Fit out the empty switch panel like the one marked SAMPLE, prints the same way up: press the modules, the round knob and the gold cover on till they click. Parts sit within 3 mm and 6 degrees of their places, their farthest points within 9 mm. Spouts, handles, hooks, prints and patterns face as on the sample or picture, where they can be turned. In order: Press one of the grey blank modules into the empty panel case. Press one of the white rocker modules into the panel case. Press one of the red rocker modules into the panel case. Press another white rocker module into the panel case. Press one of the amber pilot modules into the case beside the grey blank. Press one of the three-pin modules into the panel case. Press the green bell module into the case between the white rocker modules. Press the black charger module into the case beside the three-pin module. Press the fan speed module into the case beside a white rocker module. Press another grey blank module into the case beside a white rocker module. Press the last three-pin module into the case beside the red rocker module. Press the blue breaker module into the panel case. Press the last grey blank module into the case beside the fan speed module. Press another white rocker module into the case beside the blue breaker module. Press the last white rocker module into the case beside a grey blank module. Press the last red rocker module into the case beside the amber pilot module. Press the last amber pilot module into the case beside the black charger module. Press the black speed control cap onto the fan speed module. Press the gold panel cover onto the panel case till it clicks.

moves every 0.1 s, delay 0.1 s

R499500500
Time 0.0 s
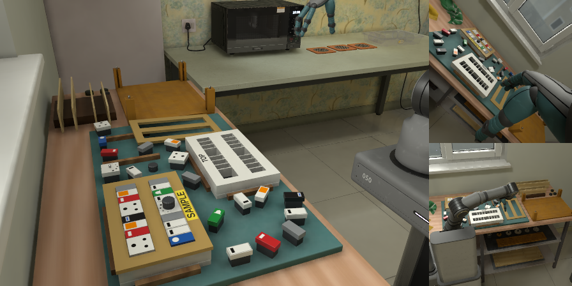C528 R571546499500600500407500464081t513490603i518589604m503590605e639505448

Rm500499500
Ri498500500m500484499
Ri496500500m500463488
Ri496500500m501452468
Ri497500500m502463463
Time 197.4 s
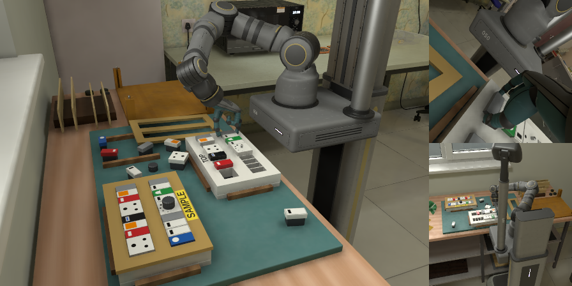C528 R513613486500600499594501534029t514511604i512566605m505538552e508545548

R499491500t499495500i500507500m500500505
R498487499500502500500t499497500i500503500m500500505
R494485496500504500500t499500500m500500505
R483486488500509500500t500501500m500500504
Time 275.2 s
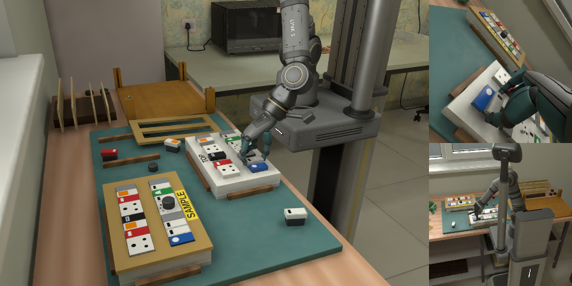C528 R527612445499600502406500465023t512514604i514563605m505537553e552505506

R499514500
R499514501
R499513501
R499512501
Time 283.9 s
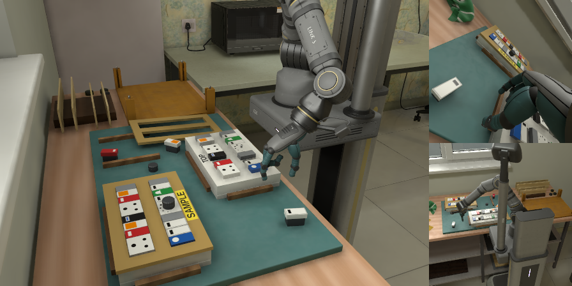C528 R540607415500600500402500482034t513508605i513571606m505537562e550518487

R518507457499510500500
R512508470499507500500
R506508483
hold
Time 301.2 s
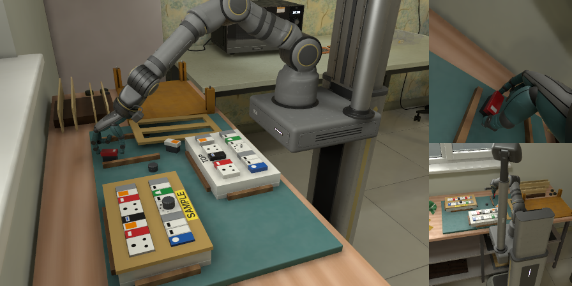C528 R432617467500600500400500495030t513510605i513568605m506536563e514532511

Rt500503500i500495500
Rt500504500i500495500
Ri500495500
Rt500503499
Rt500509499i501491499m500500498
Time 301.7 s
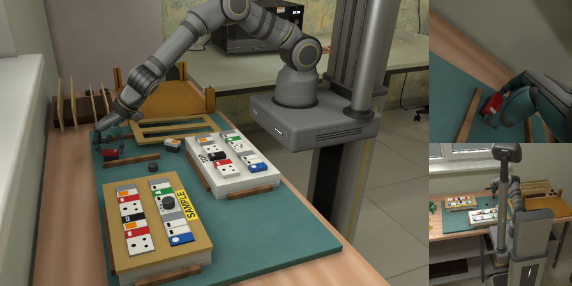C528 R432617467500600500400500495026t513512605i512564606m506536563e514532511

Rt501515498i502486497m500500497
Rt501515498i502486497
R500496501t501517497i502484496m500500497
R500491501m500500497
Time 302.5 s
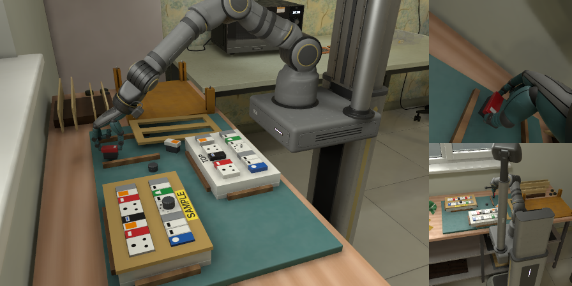C528 R432613467500600500400500492024t513513605i513563605m506537556e514529514

R504481501500477500500m500500498
R506481501500475500500
R509482501500474499500
R512484501500473499500m500501498
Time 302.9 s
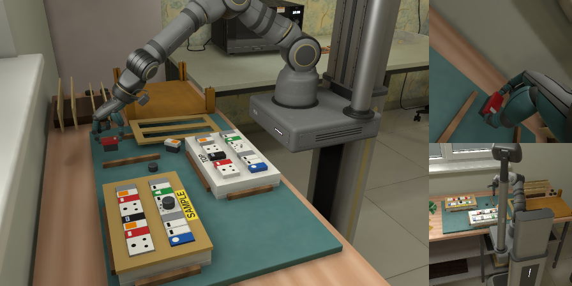C528 R434607467500600500405500468024t513513605i513563605m506537554e514527522

R514487501500473499500
R516489501500473500500e497507537
R517491501499473500500
R518493501499473500500
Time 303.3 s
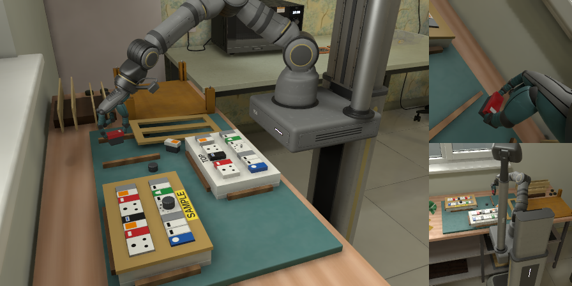C528 R438603467500600501419500441025t513513605i513563605m506538553e513529534

R519494502499473500500
R519496501500473500500
R520498501500473500500
R519499501500473500500
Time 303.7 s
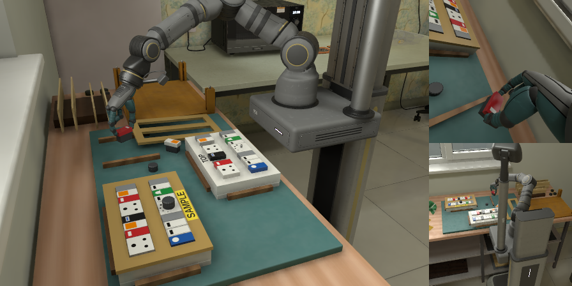C528 R444601468500600500440500420025t513513605i513563605m506538553e512533543

R520499501500474499500
R520500501500474499500
R520500501500474499500
R519500501500473500500
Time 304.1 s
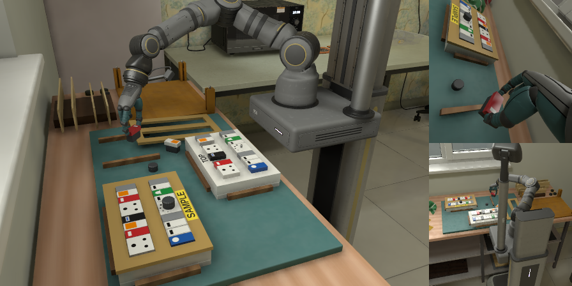C528 R451601468500600500465500406025t513513605i513563605m506538553e511539548

R519500501500473500500
R519500501500473500500
R520500501500473500500e494518502
R520499501500473500500e494517500
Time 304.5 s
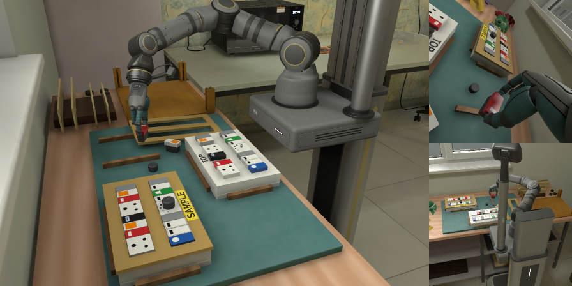C528 R457601468500600500495500400025t513513605i513563605m506538553e509545550

R520499501500473499500t502516497
R520500501500474499500
R520500500500474499500
R520500500500474500500
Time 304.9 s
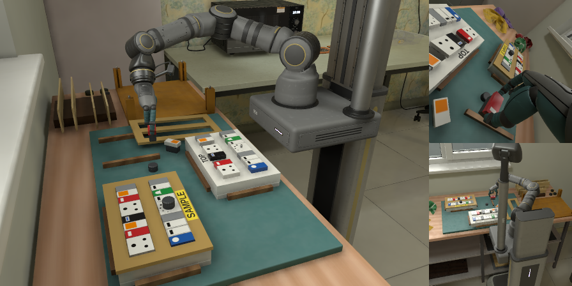C528 R464601468500600500524500403025t513513605i513563605m506538553e508549550

R519499500500473500500
R520500501500473500500
R520500501500473500500
R520500501500474500500
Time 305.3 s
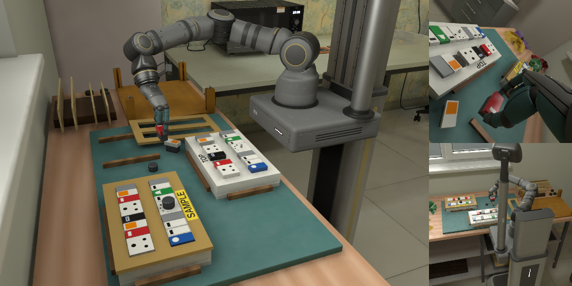C528 R470601469500600500552500414025t514513605i513563605m506538553e506551547

R520499500500474500500
R519499500500474499500e495507488
R520499501501473499500
R520500501501473499500
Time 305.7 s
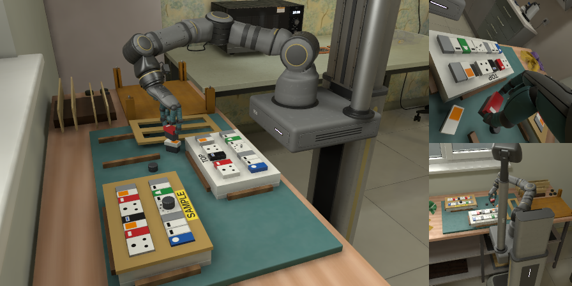C528 R476601469500600499574500433025t514513605i513563605m506538553e505553543

R520500501500473500500
R519500501500473500500
R519500501500473500500
R519499501500474500500
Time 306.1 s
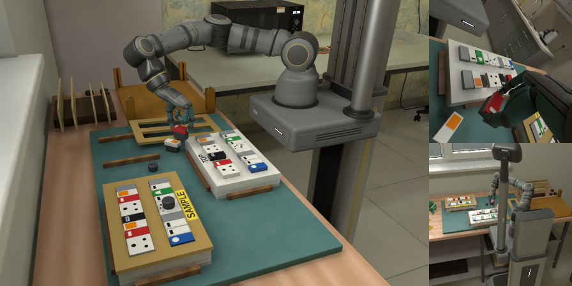C528 R483601469500600500591500458025t514513605i513563605m506538553e504553539

R520499500500474500500
R520500500500474500500
R520500500500473500500e498503489
R520501501501473500500
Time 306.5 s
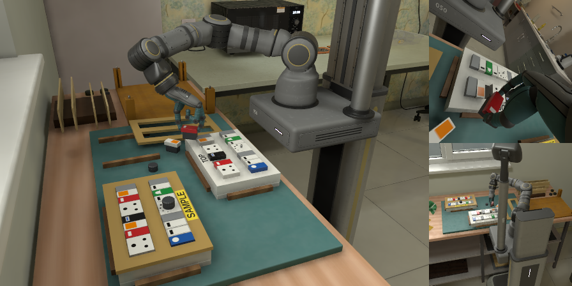C528 R489601469500600500599500486025t514513605i513563605m506538553e504553536

R519501501501474500500e499498488
R519502501501474500500e501491488
R518503501500475499500e502487488
R516504501500478499500e503485489
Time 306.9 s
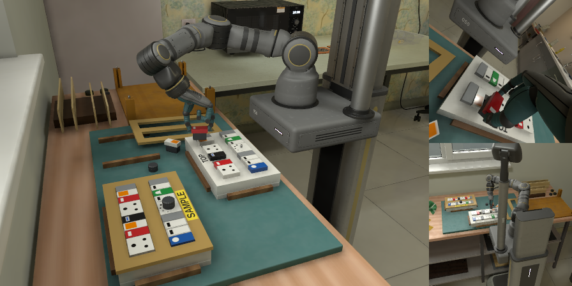C528 R495602470500600500599500515025t514513605i513563605m506538553e504551532

R512504501500483499500e502488490
R507504501500489500500
R503503500500493500500
hold
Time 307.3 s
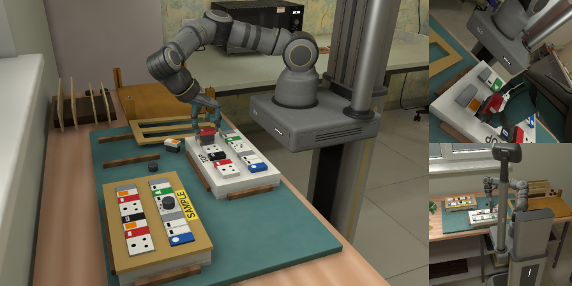C528 R499603470500600500594500533025t514513605i513563605m506538553e504548530

hold
hold
R502501500
R503503500
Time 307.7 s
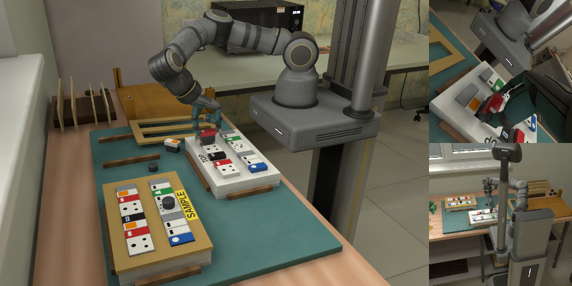C528 R499604470500600500594500535025t514513605i513563605m506538553e504548529

R503507500
R501509501
R500511501
R500511500
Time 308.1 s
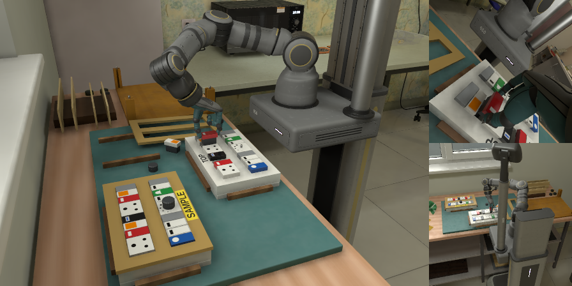C528 R500606470500600500594500535025t514513605i513563605m506538553e504549530

R500510500
R500508500
hold
hold
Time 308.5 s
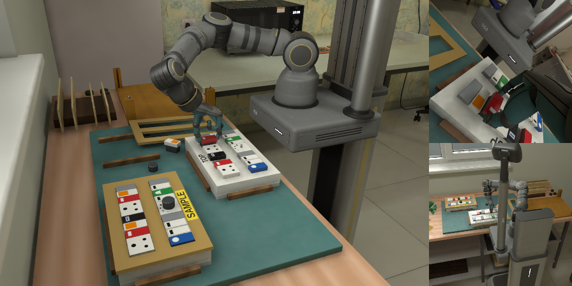C528 R500609470500600500594500535025t514512605i513562605m506538553e504550529

R500501501
hold
hold
R500502500t502526493i503477493m500500501
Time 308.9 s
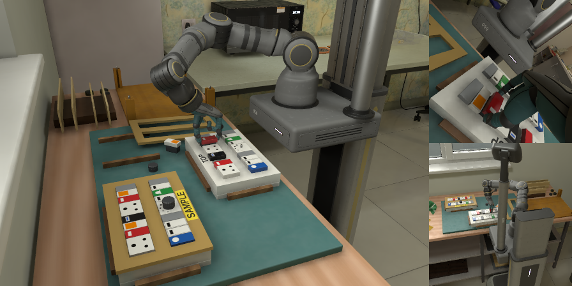C528 R500609470500600500594500535025t513512605i513562605m506538553e504550529

R500504500t503536488i505468487
R500507500t503536488i505467487
R500509501t503536488i505467487
R500511501m500500499
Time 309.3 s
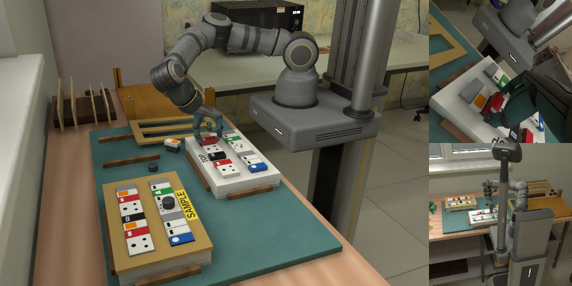C528 R500610469500600500594500535024t513513604i512562605m506538553e503551529

R500513501
R500513500
R500513501
R500514501
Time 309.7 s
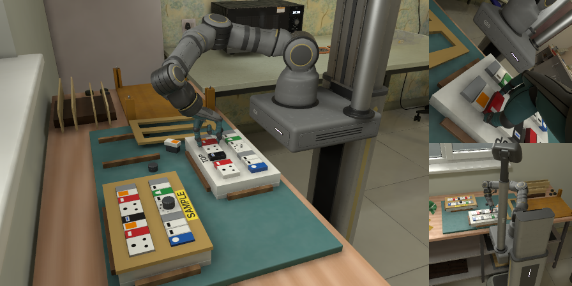C528 R500612470500600500594500535024t513513604i512562605m506538552e503552529

R500513501
hold
hold
R500505500
R500501500
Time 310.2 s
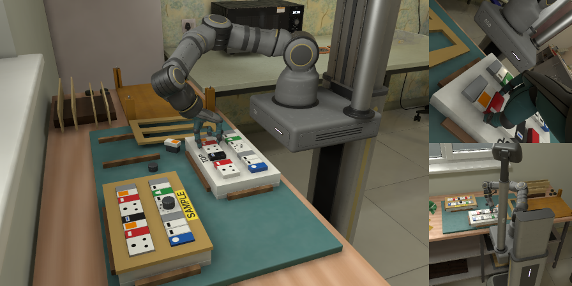C528 R500613470500600500594500535024t513513604i513561605m506538552e503552529

R500500500
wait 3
R500500500t501519496i502482495
Rt500500499i500499500
R500499500t500499500i500501500
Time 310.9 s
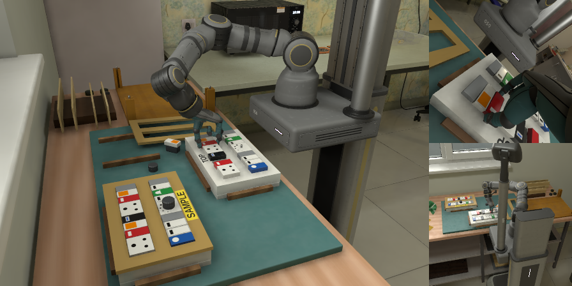C528 R500613470500600500594500535025t513512604i512562605m506538552e503552529

Rt500499500i500502500
Rt500499500i500502500
R500498500t500498500i500502500
R500495501t500494500i500507500m500499504
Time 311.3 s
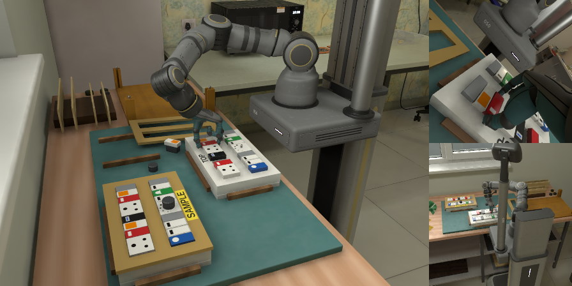C528 R500613470500600500594500535029t513510604i512565605m506538552e503552529

R500491501t500496500m500500505
R498487502500503500500t499498500i500504500m500500506
R495485503500506500500t499501500m500500505
R488486506500512500500t500501500m500500504
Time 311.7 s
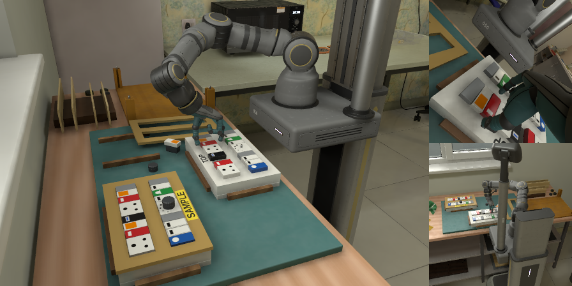C528 R499610470500600500594500533035t513506604i512571605m506537559e504550530

R481489509500517499500t500501500m500499503
R475493511500521499500i500501500m500500502
R471496512500523500500e500505514
R470498513500524500500e501505515
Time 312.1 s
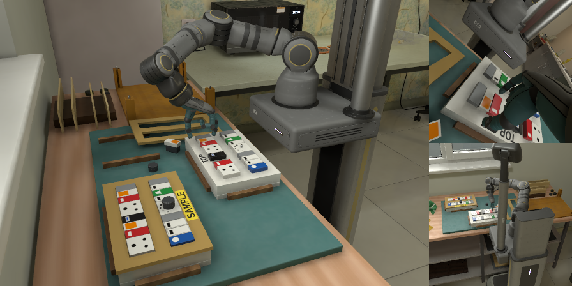C528 R493607473501600500599499513035t513507604i512571605m506537562e504549533

R470499514500525500500
R471500514500525500500
R471501513500525500500
R471503513500524501500
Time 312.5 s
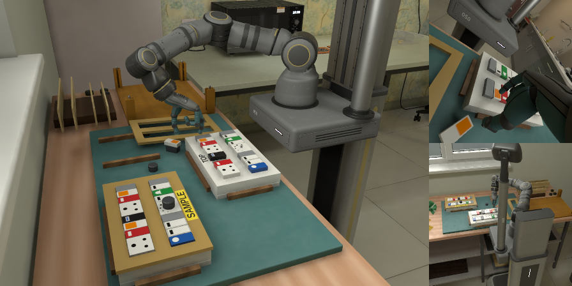C528 R483607477501600500599499486035t513507604i512571605m506537562e504551538

R472505512500523501500
R477506511500520500500
R482507508500517500500
R489507506500512500500
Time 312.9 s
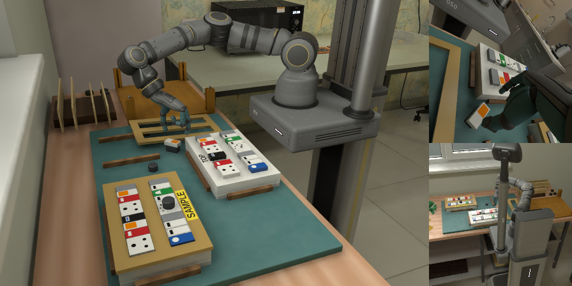C528 R475608480501600500593499463035t513507604i512571605m506537562e505552541

R494506503
R498504501500504500500
hold
R500500500
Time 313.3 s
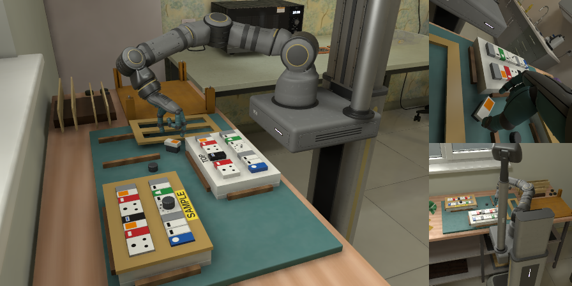C528 R473610481501600500590499456035t513507604i512571605m506537562e505553542

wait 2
R500501501500499501500
R500503501
R500507501
R500511500
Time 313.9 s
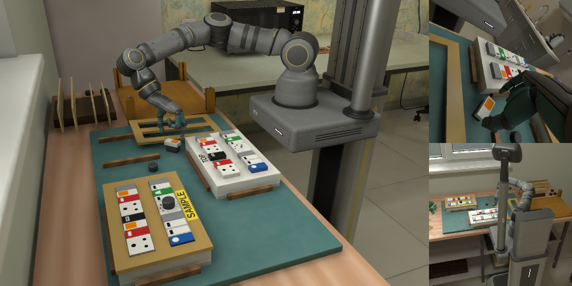C528 R473611481500600500590500457035t513507604i512571605m506537562e505553542

R500514500
R499515500
R499513500
R500510500
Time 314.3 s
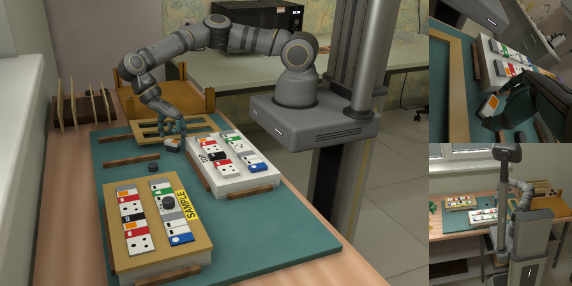C528 R473615481500600500590500457035t513507604i512571605m506537562e504555542

R500506500
hold
hold
hold
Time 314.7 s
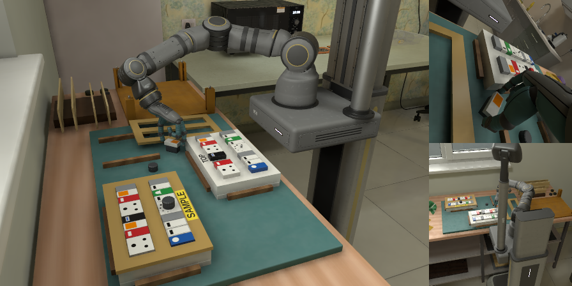C528 R473617481500600500590500457035t513507604i512571605m506537562e504555542

Rt500503500i500496500
Rt500505500i500494500
Rt500505500
Rt500505500i500495500
Rt500504500i500495500
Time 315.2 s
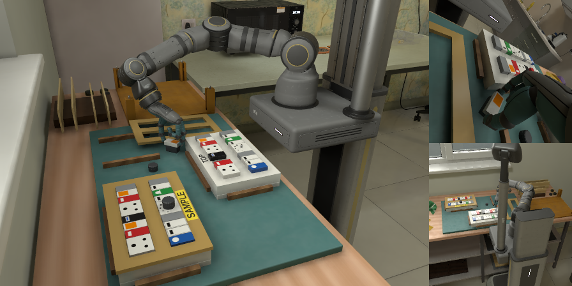C528 R473617481500600500590500457027t513512604i512565605m506537562e504555542

Rt500500501i501500500
Rt500505500i501495500
Rt500511499i501490499m500500498
R500499500t501515497i501485497m500500497
R500495500
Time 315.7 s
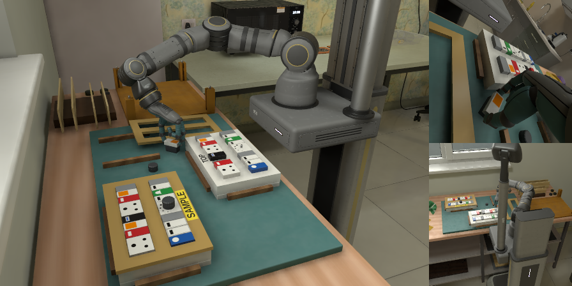C528 R473617481500600500590500457025t513513605i513564605m506537561e504555542

R500488500t501516497i502484497m500500497
R500475500e503491503
R501465500500502500500m500500497e504487505
R502465499500509500500
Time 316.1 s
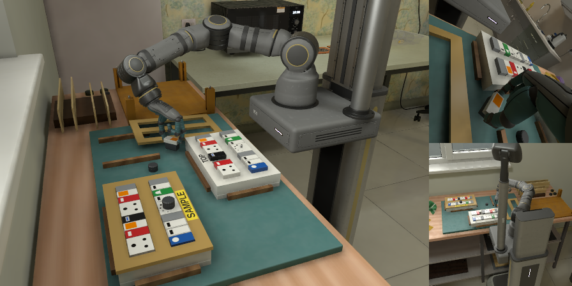C528 R473613481500600500590500457025t513513604i513563605m506537558e505553542

R504471497500516500500
R507481494500523500500m500500498
R510486491500525500500
R512491489500526500500
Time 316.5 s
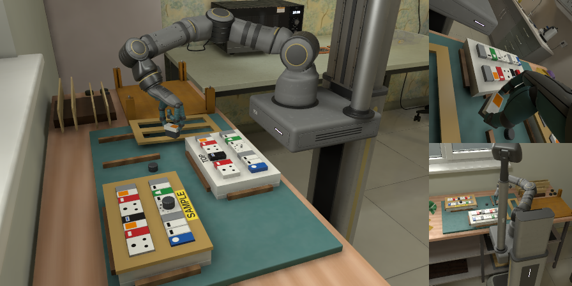C528 R475604479500600500582500442025t513513604i513563605m506537555e507548547

R513493488500526500500m500501498
R513495487499527500500
R513496487499527500500
R514498487499527500500
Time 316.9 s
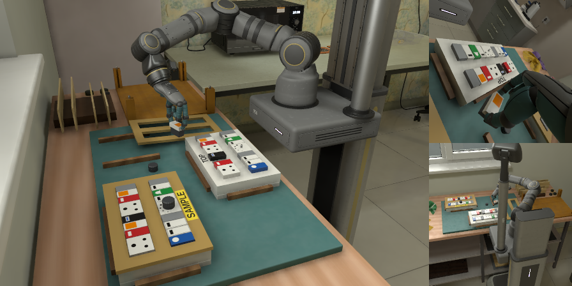C528 R479602475500600500561501421025t513513604i513563605m506538553e512542553

R514498487499527500500
R514499486500526500500e515481510
R514499487500526500500
R514500486500526500500
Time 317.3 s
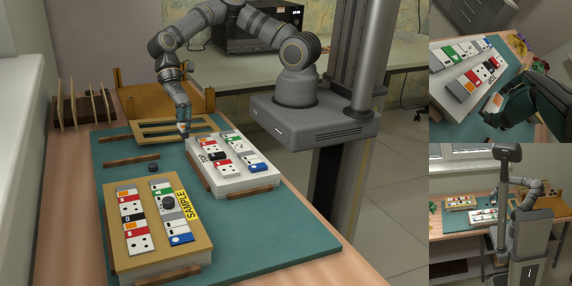C528 R483601471499600500535501406025t513513604i513563605m506538553e516536557

R514500486499527500500
R514500486499527500500t502516497i501485497
R514500487499526500500
R513499487499526500500
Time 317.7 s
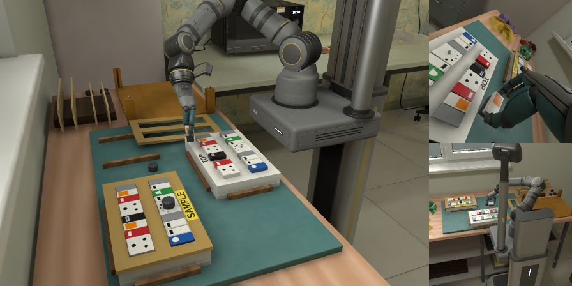C528 R488601467500600500506500400025t513513604i513563605m506538553e522526555

R513499487500526500500
R513499486500527500500
R514500486500526500500
R514500486499526500500
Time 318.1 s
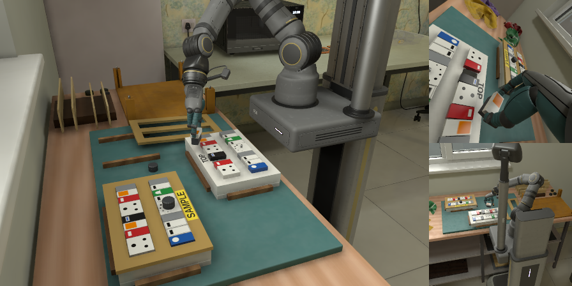C528 R492601463500600501477501403025t514513604i512563605m506538553e531513545

R514500487499526500500
R514501487500527500500
R514501487500526500500
R511499488500522501500
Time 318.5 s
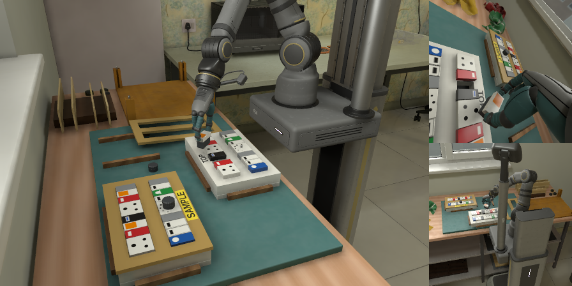C528 R497602458500600501450501414025t514513604i512563605m506538553e544504529

R509498491499518501500
R507497493499515501500
R507498493500514500500
R508498492500515500500
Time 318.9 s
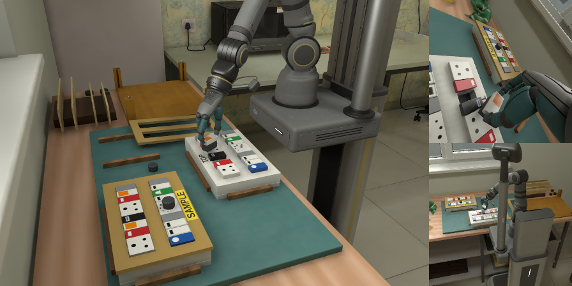C528 R500602455500600500433500426025t514513604i512563605m506538553e554501519

R508499491500518500500
R509500490500520500500
R510500488499523501500
R510502488499524501500
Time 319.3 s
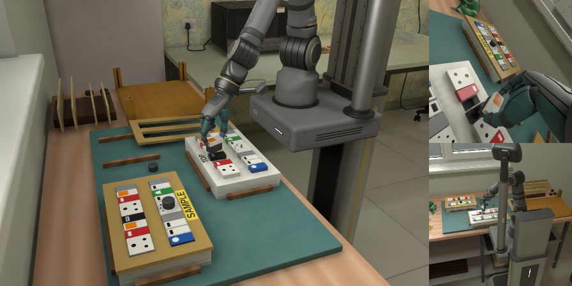C528 R503602453500600501420501440025t514513604i512563605m506538553e558502515

R510503489499523501500e498504489
R508504491499519501500
R505504495500514500500
R502504497500508500500t500516497
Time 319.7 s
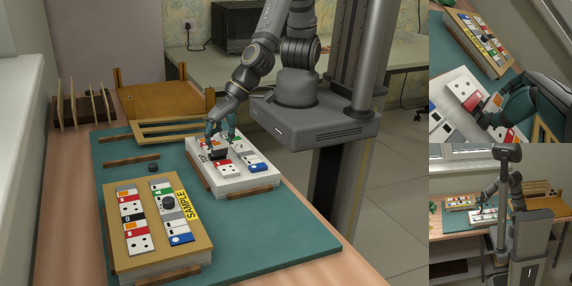C528 R507603449499600500408499460025t514513604i512563605m506538553e558503512

R501502499
hold
hold
hold
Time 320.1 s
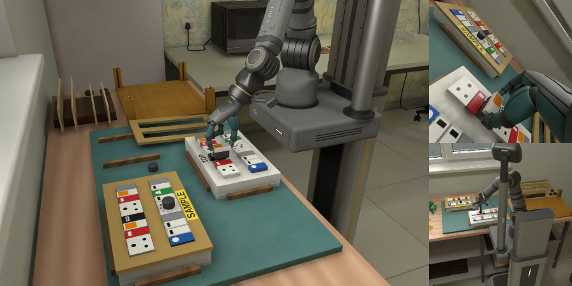C528 R507604449499600500406499465025t513513604i512563605m506538553e557503511

R498502501499499500500
R497504502
R496507502499498500500
R497509502
R498510501
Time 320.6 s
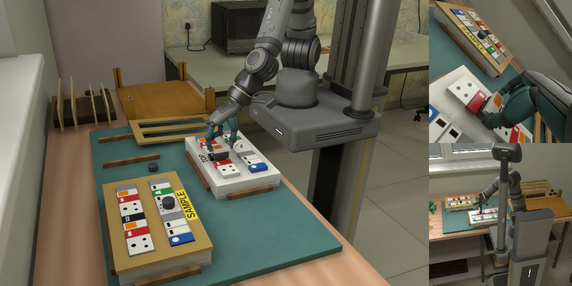C528 R506605449499600500407499464025t513513604i512563605m506538553e557503510

R500511500
R500510500
R499508501
R499505501
